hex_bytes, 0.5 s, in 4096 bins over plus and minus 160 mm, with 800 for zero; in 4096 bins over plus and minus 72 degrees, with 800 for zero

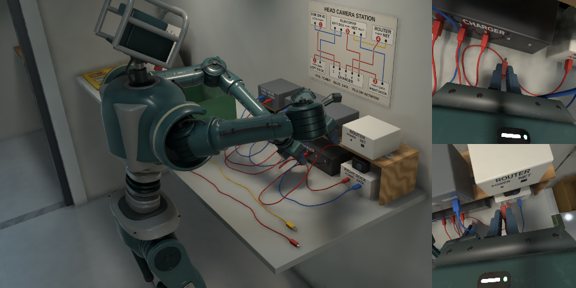R 316 728 1353, 51 82 27, 46 0 -89, 11. L 233 872 1486, 48 82 30, 53 0 -85, 11. Base. Camera 933, -4 46 88, 100 9 0

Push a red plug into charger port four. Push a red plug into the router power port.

81E8028658237F77D4FFF81F84B89F7F180782AFFF800800800
